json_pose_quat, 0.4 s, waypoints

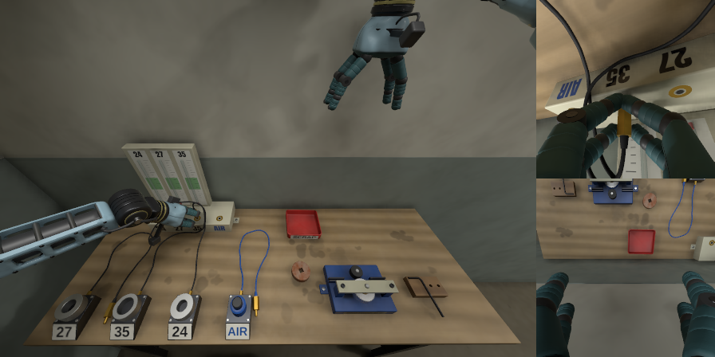R 532 -203 457, 0 0 -100, 0 100 0, 112, tips 19 -66 131, 19 66 131, -19 66 131, -19 -66 131. L 518 258 80, 51 -24 -83, 41 91 -2, 0, tips 18 1 130, 19 -8 132, -19 -13 131, -19 11 131. Base. Camera 138 0 582, 75 -1 -66, -1 -100 0
{"right": {"position": [0.532, -0.203, 0.457], "rotation": [0.001, 0.000, -1.000, 0.000], "gripper": 0.112, "thumb": [0.019, -0.066, 0.131], "index": [0.019, 0.066, 0.131], "middle": [-0.019, 0.066, 0.131], "ring": [-0.019, -0.066, 0.131]}, "left": {"position": [0.518, 0.258, 0.080], "rotation": [0.286, 0.195, 0.935, -0.071], "gripper": 0.000, "thumb": [0.018, 0.001, 0.130], "index": [0.019, -0.008, 0.132], "middle": [-0.019, -0.013, 0.131], "ring": [-0.019, 0.011, 0.131]}, "base": [0.000, 0.000, 0.000]}

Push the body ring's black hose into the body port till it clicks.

{"left": {"position": [0.518, 0.258, 0.070], "rotation": [0.283, 0.195, 0.936, -0.071], "thumb": [0.019, -0.027, 0.109], "index": [0.019, 0.035, 0.095], "middle": [-0.019, 0.029, 0.098], "ring": [-0.019, -0.030, 0.099]}}
